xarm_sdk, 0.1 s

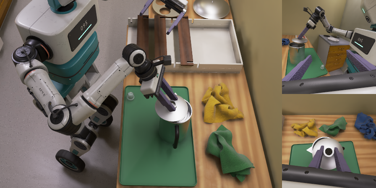R 590 -137 237, 53 11 -84, 20 -98 0, 37. L 382 187 289, -14 -97 -18, -94 7 34, 128. Camera 744 -749 1146, -24 53 -81, 91 42 0
right.set_servo_cartesian([590.4, -136.9, 237.4, 179.8, -33.1, 11.7])
right.set_gripper_position(245)
left.set_servo_cartesian([382.4, 187.5, 288.6, 118.6, -67.4, -34.8])
left.set_gripper_position(850)

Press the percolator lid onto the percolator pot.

right.set_servo_cartesian([603.8, -118.7, 224.3, 179.8, -33.7, 12.9])
right.set_gripper_position(179)
left.set_servo_cartesian([382.4, 187.3, 288.8, 118.5, -67.5, -34.7])
